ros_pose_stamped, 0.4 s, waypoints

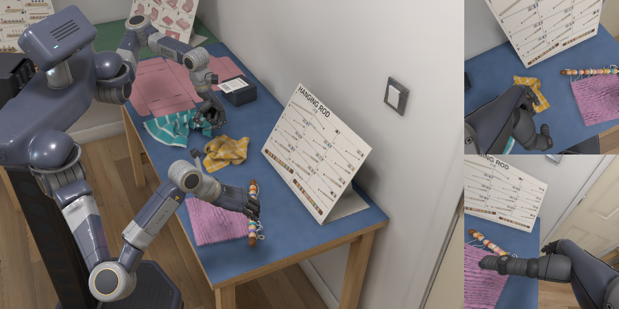R 510 -124 965, 0 20 -98, 97 22 5, 87, tips 107 0 80, 21 102 125, 4 102 125, -12 103 122, -29 101 104. L 370 252 971, -29 -50 -81, -73 -44 53, 26, tips 16 -19 107, 16 -75 108, 7 -44 74, -10 -40 66, -22 -39 59. Base. Camera 642 -1078 1953, -11 77 -63, 99 12 -2
right_pose: {position: {x: 0.5095, y: -0.1238, z: 0.9654}, orientation: {x: -0.618, y: -0.780, z: -0.079, w: 0.061}}
right_gripper: {position: 0.0873}
right_thumb: {thumb_x: 0.1069, thumb_y: 0.0000, thumb_z: 0.0797}
right_index: {index_x: 0.0213, index_y: 0.1022, index_z: 0.1252}
right_middle: {middle_x: 0.0039, middle_y: 0.1025, middle_z: 0.1252}
right_ring: {ring_x: -0.0123, ring_y: 0.1025, ring_z: 0.1216}
right_little: {little_x: -0.0293, little_y: 0.1012, little_z: 0.1038}
left_pose: {position: {x: 0.3699, y: 0.2519, z: 0.9714}, orientation: {x: 0.848, y: -0.434, z: -0.017, w: 0.304}}
left_gripper: {position: 0.0261}
left_thumb: {thumb_x: 0.0161, thumb_y: -0.0186, thumb_z: 0.1067}
left_index: {index_x: 0.0165, index_y: -0.0754, index_z: 0.1080}
left_middle: {middle_x: 0.0067, middle_y: -0.0439, middle_z: 0.0737}
left_ring: {ring_x: -0.0096, ring_y: -0.0402, ring_z: 0.0657}
left_little: {little_x: -0.0216, little_y: -0.0391, little_z: 0.0592}
base: {forward: 0.0000, left: 0.0000, turn_left: 0.000}

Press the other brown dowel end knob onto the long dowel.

finished: true
